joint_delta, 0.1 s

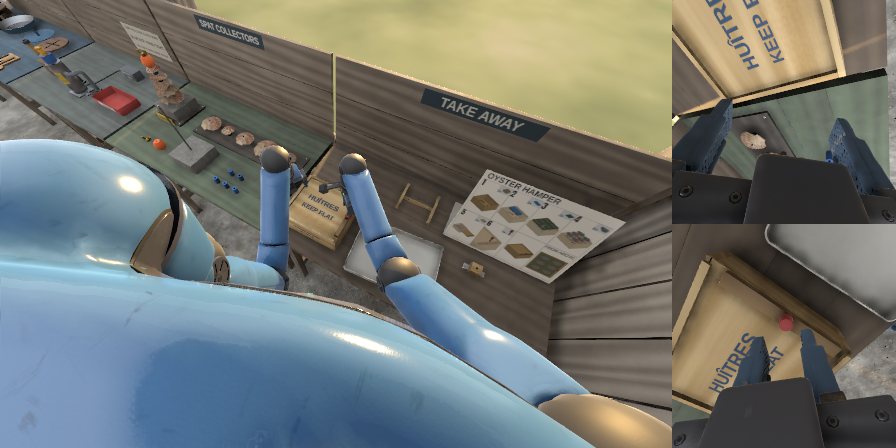R joints -40 35 68 -1 -101 92, 512 145 171, 3 1 -100, -78 -62 -3, 32. L joints 18 6 121 -2 -110 -149, 473 351 228, 27 13 -95, -75 65 -13, 94. Torso joints 772. Base. Camera 90 25 878, 43 17 -89, 38 -93 0

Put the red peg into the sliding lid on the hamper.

R504488598500446501540 B500500500
